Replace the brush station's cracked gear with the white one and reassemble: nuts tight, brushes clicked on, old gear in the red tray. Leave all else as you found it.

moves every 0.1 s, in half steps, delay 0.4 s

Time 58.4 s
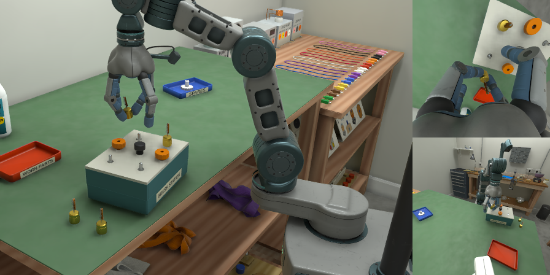C525 R460612513500600499424500435012t500495652i567500657m500525660r434500658e526575514

R473578515499500496500
R487592507497500489500
R497588503500500492500
R500576500
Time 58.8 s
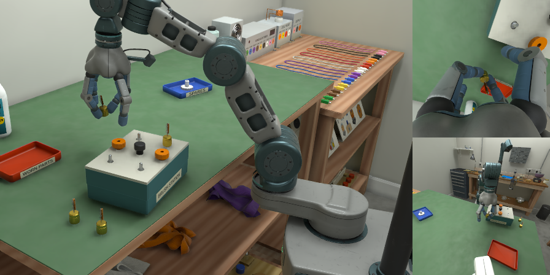C525 R444618524495600501424496435012t500495652i567500657m500525660r434500658e514581518

R503552500500500500500
R503530500
R499514499
hold
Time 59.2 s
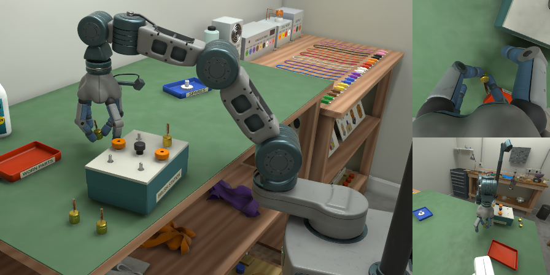C525 R441636527501600500424500435012t500495652i567500657m500525660r434500658e511583520

hold
R500502500
hold
hold
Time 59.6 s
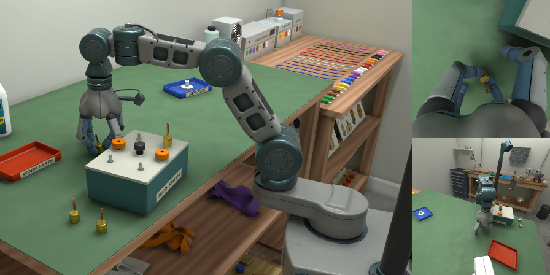C525 R441643527500600500424500435011t500495652i567500657m500525660r434500658e513583520

Rt500491498m500508500
Rm500507499
Rt500491498
Rt500487501m500510501
Rt500492502m500508502
